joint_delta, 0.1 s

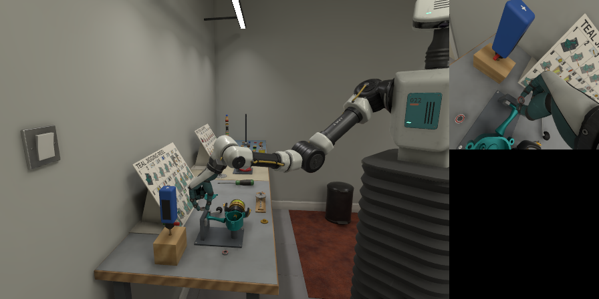R joints 44 17 59 -4 -76 34, 610 -441 918, -7 7 -99, 73 -67 -10, 5, tips 15 33 124, 16 63 125, 7 44 66, -10 41 59, -21 40 54. Torso joints 390. Base. Camera 1040 279 1300, -58 -79 -21, -80 60 -2

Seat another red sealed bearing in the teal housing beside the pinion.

R482514567553464427495t500505499i500496498m500500500r500500500l500499501 B500500500
